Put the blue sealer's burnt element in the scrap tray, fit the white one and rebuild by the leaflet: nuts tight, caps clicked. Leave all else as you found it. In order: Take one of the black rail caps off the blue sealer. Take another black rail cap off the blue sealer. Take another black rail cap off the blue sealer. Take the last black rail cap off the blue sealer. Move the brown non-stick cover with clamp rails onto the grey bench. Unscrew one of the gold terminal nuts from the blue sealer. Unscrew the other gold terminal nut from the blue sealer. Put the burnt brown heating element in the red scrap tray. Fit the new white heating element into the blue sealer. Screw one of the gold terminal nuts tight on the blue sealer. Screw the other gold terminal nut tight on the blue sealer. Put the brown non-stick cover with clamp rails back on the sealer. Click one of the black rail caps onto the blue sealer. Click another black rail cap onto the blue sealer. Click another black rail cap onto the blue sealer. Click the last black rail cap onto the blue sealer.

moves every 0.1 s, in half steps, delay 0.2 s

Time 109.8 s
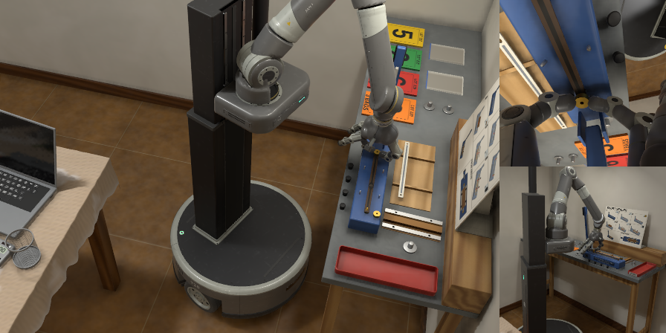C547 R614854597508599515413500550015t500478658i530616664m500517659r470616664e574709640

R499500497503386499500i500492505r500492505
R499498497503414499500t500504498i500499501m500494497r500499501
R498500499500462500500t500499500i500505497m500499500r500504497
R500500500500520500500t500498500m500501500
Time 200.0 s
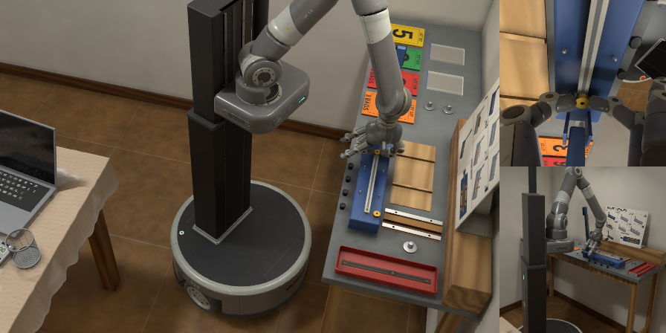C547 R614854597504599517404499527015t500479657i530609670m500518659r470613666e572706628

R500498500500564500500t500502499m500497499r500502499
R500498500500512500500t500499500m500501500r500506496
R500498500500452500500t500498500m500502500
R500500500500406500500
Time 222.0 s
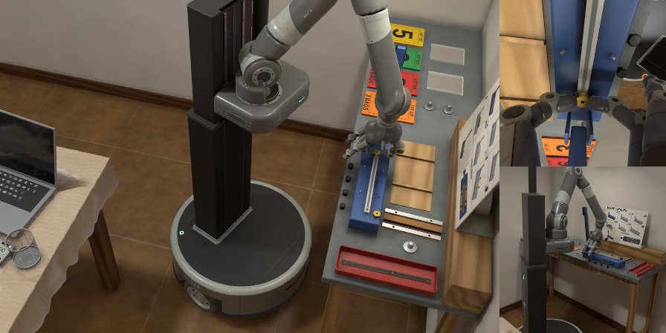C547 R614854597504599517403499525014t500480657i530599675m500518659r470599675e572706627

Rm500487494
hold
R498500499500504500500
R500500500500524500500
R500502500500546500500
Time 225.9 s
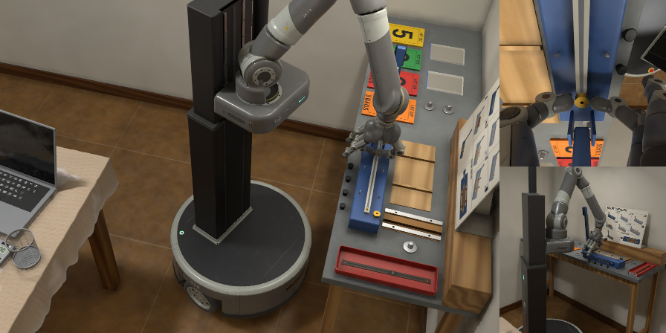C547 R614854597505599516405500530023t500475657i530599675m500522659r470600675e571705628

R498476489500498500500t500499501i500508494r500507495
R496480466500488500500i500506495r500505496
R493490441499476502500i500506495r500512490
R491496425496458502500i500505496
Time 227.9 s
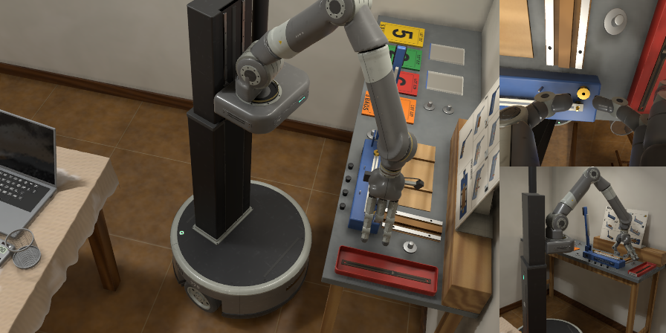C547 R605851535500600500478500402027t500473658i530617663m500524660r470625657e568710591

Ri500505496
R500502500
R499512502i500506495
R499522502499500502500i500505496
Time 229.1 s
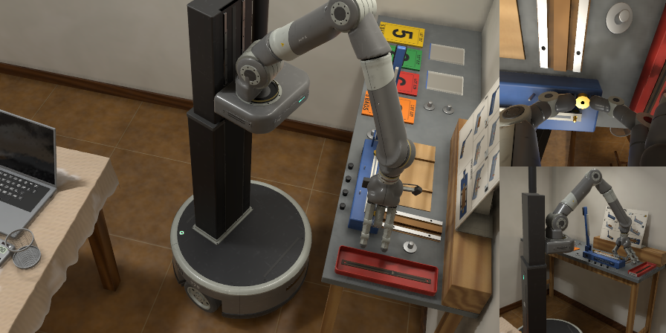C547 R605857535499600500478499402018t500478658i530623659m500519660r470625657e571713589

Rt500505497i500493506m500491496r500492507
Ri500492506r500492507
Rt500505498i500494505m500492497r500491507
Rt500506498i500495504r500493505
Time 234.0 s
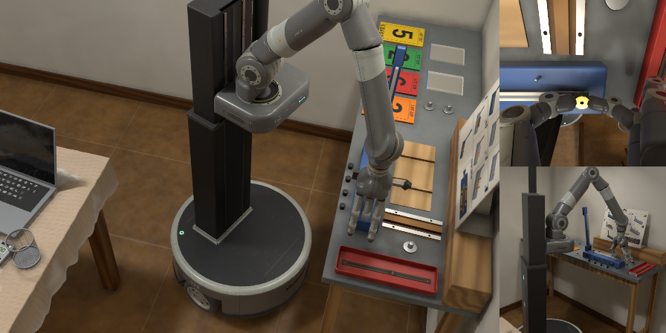C547 R598854539500600500459500409014t500479657i530603673m500517659r470594676e568708593

R500500500500564500500t500502499i500501499m500496499
R500500500500510500500t500499500i500499500m500501500
R500500500500450500500t500498500i500499501m500502500
R500500500500406500500t500497500m500502500
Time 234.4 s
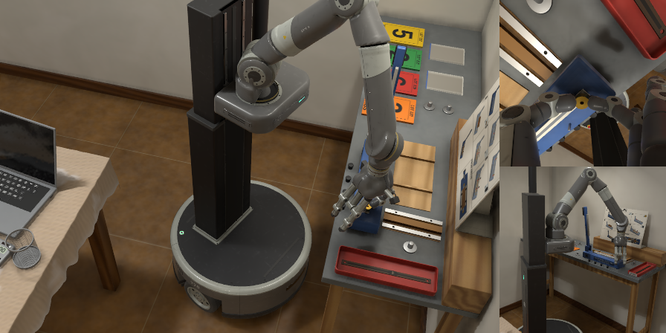C547 R598854539500600500409500458015t500478658i530605672m500517660r470594676e574711600

R501500498500388500500m500501499
R501500498500386500500i500502499m500501499r500504498
R501500498500386500500t500500499
R500500500500386500500t500501500i500509494m500501500r500513493
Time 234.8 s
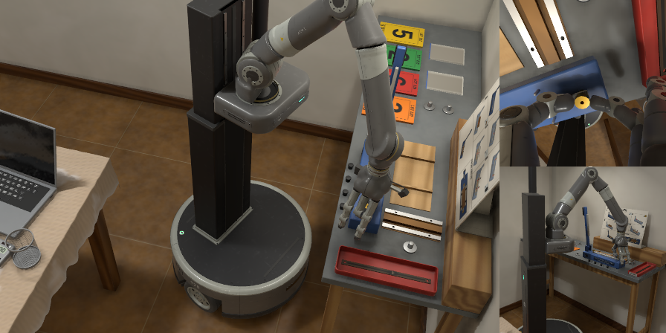C547 R598854539500600500448500415021t500476658i530604673m500520660r470594676e570709595

R500498500500386500500i500513491m500501501r500516491
R500498500502386501500r500514492
R500500500502386501500r500510493
R500500500500386500500i500506495r500509493
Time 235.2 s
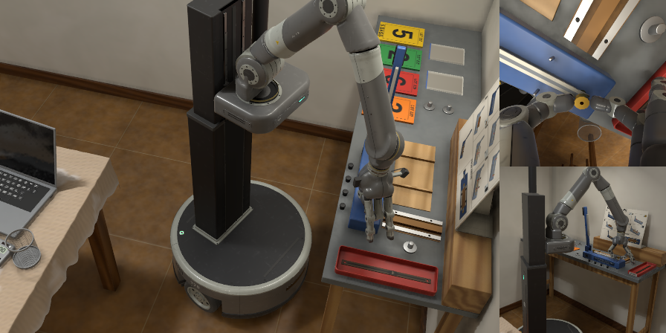C547 R598854538500600499533499406021t500476657i530612668m500521659r470606670e563707588

R499500502500386500500r500507495
R500500500500388500500i500505495
R500500500502388501500i500505496r500504497
R500500500502394501500t500504500i500507494m500496500r500504496
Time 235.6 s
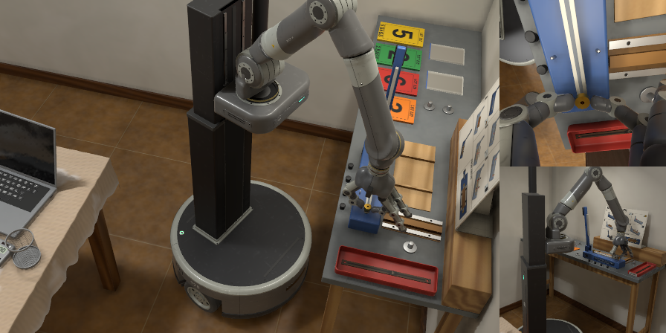C547 R598854539500600499594500466021t500476657i530617664m500521660r470619661e556706582

R500500500500436500500t500505500m500495500
Rm500495500
Rt500500499m500497499r500501500
Rt500503498i500498502m500493496r500498502
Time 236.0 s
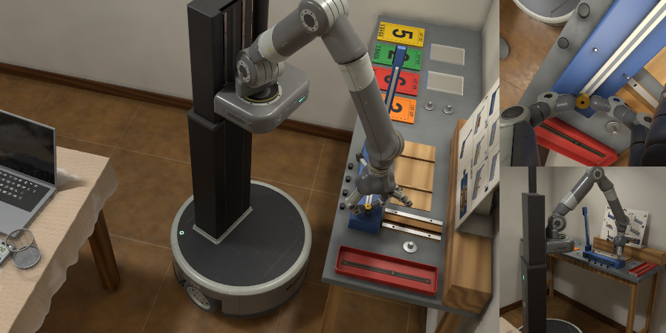C547 R598854539500600500593500537017t500478658i530623659m500519660r470623658e551707577

Rt500506496i500493506m500488493r500493506
Rt500507496i500490508m500487493r500490508
R500500500500508500500t500508497i500491507m500487494r500492506
R500500500500548500500i500492506r500496503
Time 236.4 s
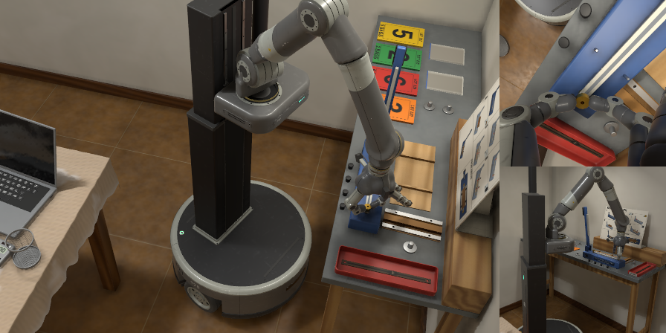C547 R599854539500600500593500536015t500479657i530622660m500518660r470619662e551707577

R500500500500592500500i500492505r500498501
R500500500500612500500i500492505
R500500500500614500500i500493504r500501499
R500500500500614500500i500493504
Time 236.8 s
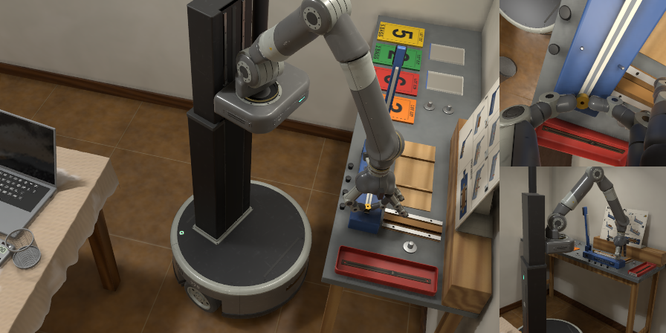C547 R599854539500600500600500501014t500479657i530610668m500517660r470607671e554707579

R500500500498614499500
R500500500498614499500i500495503
R500500500500614500500
R500500500500614500500
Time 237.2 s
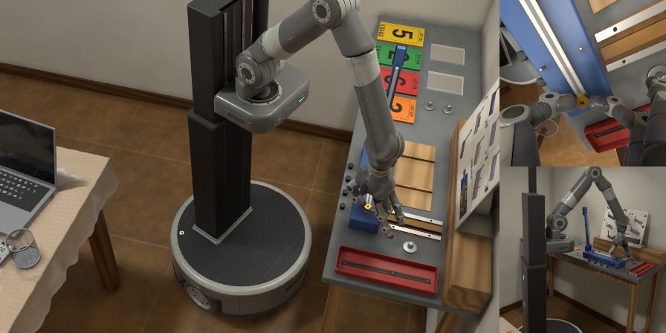C547 R598854539500600500564500423014t500479657i530602673m500517660r470603673e560707585

R500500500500614500500
R500500500500614500500
R500500500500614500500
R500500500500612500500
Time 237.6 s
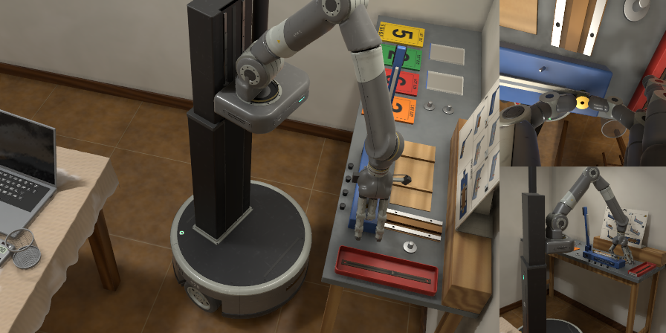C547 R598854539500600500480500402014t500479657i530599675m500517660r470603673e566708592

R500500500500604500500t500506497m500490495r500504498
R500500500500564500500t500502499m500496499r500501499
R498500499499512502500t500499500m500501500r500499500
R498500499499452502500t500498500m500502500r500499501
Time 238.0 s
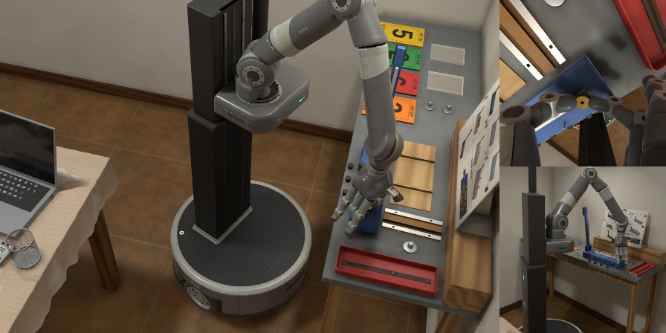C547 R598854539500600500413500450015t500479657i530599675m500517660r470604673e573710598

R501500498500404500500t500497500m500503500
R499500497500386500500
R500500500500386500500i500503498r500502499
R500500500500386500500
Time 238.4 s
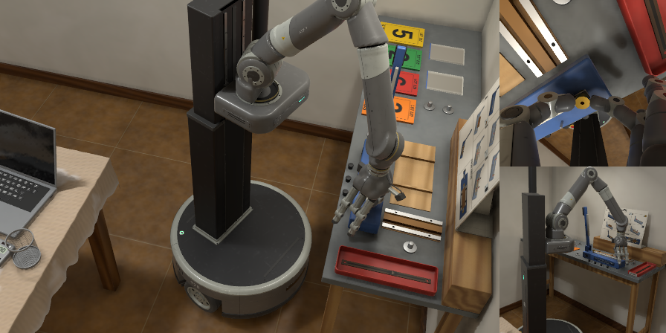C547 R598854539500600500431500428020t500477658i530599675m500520660r470604673e571710596

R500500500502386501500i500508495r500506496
R500498500502386501500i500515491r500509494
R502498501500386500500t500501500i500514491
R500500500500388500500i500511492r500511492
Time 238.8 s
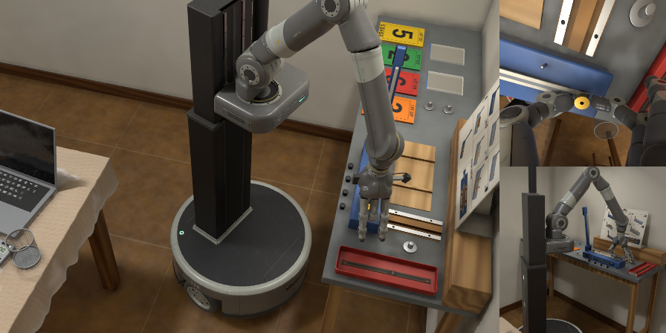C547 R598854538500600499512499401022t500476657i530603673m500521660r470607671e564708589

R500500500502388501500i500505496m500501500r500510492
R500500500502386501500i500504497r500509492
R500500500500386500500i500505496r500505496
R500500500500386500500i500505496r500505496
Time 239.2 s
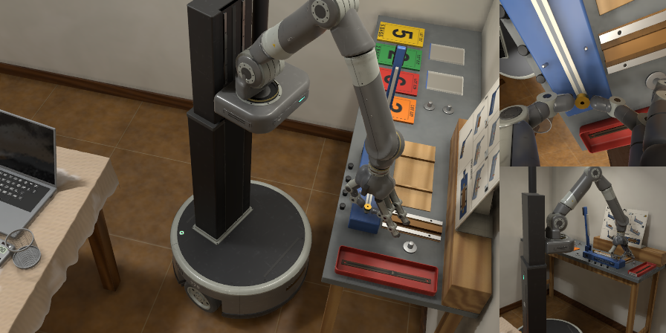C547 R598854539500600499584500446022t500476657i530615665m500521660r470616664e558707583

R500500500502396501500t500504501i500506494m500495500r500507494
R500500500502438501500t500505501
Rt500505500m500494499r500503497
Rt500500499i500504496m500497498
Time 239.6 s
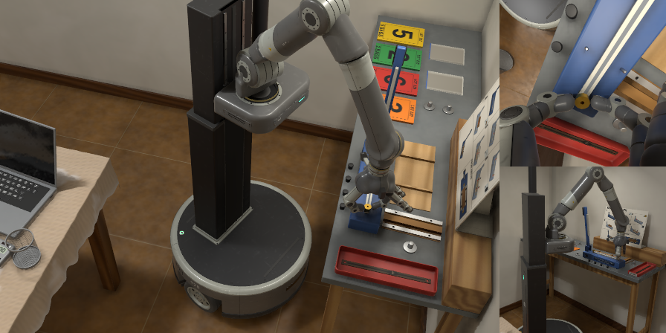C547 R599854539500600499596500528021t500477658i530621661m500521660r470622660e551707577

R501500503500502500500t500503497i500502498m500492495r500497502
Rt500506495i500498501m500488493r500493506
R500500500t500508496i500495504m500488494r500492506
R500500500500508500500t500508496i500495504m500488494r500492506
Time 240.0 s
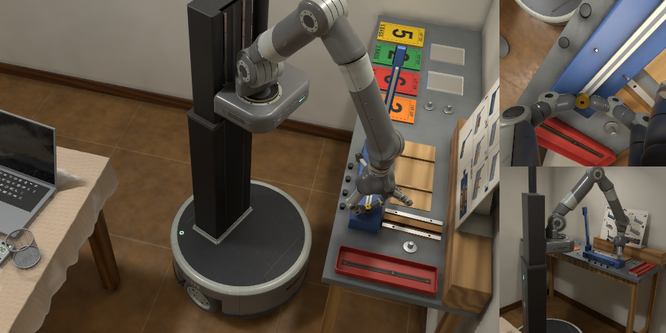C547 R599854539500600500593500536017t500478658i530619662m500518660r470623658e551707576

R500498500500548500500i500496503m500488494r500492506
R500498500500592500500t500508496r500492505
R500500500498612499500i500497502r500492505
R500498500498616499500r500492505
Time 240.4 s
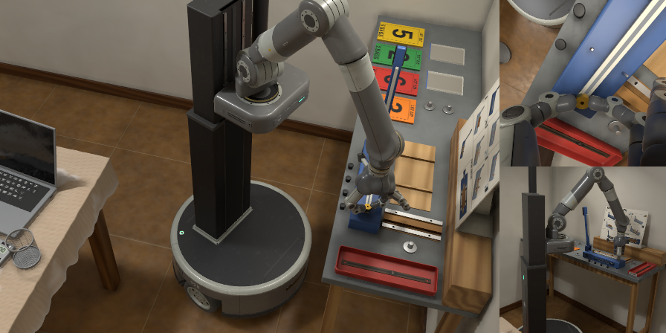C547 R599854539500600500598500521015t500479657i530611668m500517659r470614665e552707577

R500498500500614500500r500492505e531500532
R500500500500614500500r500492505
R500498500500614500500i500499500r500492504
R500498500500612500500
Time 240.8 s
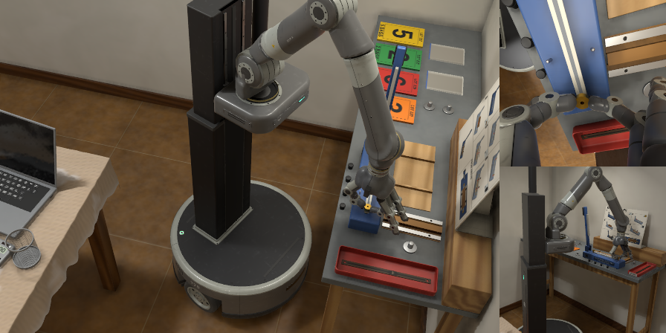C547 R598854539500600500579500438015t500479657i530608670m500517659r470604672e558707584

R500500500500612500500i500498501
R500500500498614499500i500494503r500498501
R500498500498614499500
R500498500500614500500
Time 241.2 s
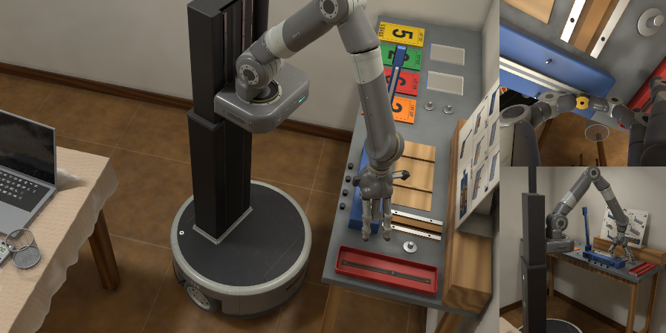C547 R598854539500600500503500400015t500479657i530606671m500517659r470596676e565708590

R500500500500614500500i500495502r500499500
R500500500500604500500t500506497i500497502m500491496
R500498500500564500500t500502499i500501500m500497499
R500498500500512500500t500499500i500503499m500501500r500501500
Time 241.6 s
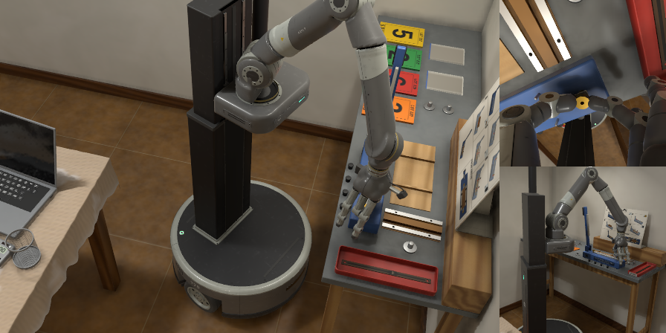C547 R598854539500600500424500435015t500479657i530600674m500517659r470595676e572710597

R498500499499450502500t500498500m500502500
R499500497499404502500t500497500
R499500497502388501500
R500500500502386501500
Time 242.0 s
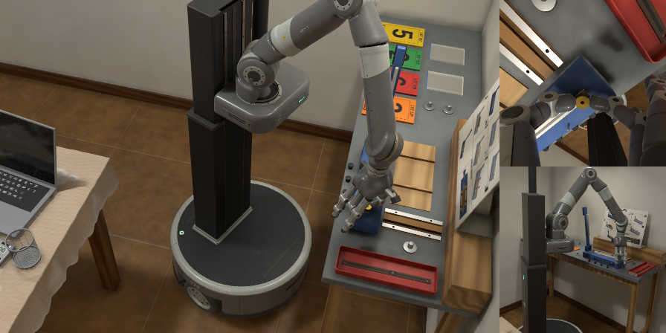C547 R598854539500600499417500444018t500478658i530601674m500519660r470595676e573710598

R500500500500386500500
R500500500500386500500
R500498500500386500500i500510493m500501500r500513493
R500498500502386501500i500511493r500514492
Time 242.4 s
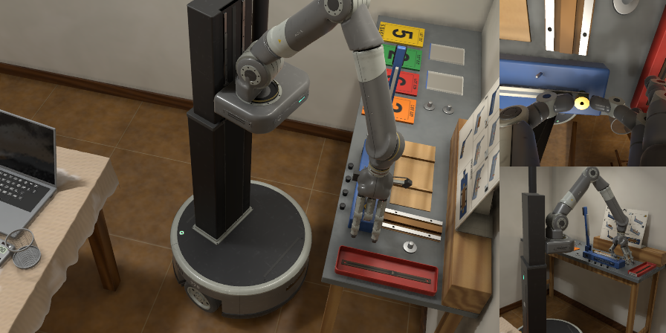C547 R598854539500600499490499401021t500476658i530601674m500520660r470595676e566708591

R500500500502386501500
R502500501502388501500i500510493m500501500r500512492
R501500503500388500500i500509493r500512492
R499500502500386500500
